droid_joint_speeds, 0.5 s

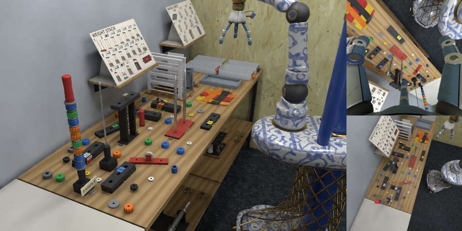R joints 79 5 41 79 -3 98 -129, 340 -251 507, 0 0 -100, 0 100 0, 142, tips 0 -82 147, 71 41 147, -71 41 147. Torso joints 587. Base. Camera 382 1469 955, 14 -87 -46, -99 -16 0

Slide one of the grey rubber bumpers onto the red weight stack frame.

[-0.10, 0.00, 0.03, 0.01, 0.01, -0.02, 0.38, 0.00, 0.000, 0.000, 0.000, 0.000, 0.000, 0.000, 0.000, 0.000, 0.000, 0.000, 0.000, 0.000, 0.000]
